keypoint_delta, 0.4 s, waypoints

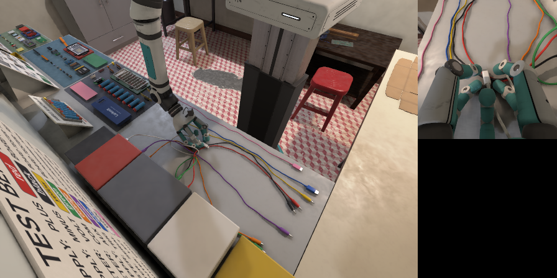R -50 649 468, 61 57 -55, -74 66 -12, 30, tips 0 -29 147, 28 -9 147, 11 15 147, 12 -17 93, -18 -6 147. Base. Camera 669, -2 80 60, 100 3 0

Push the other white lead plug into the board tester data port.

R499500494507500509508500505t500501500i500500500m500500500r500500500l501500500 B500500500
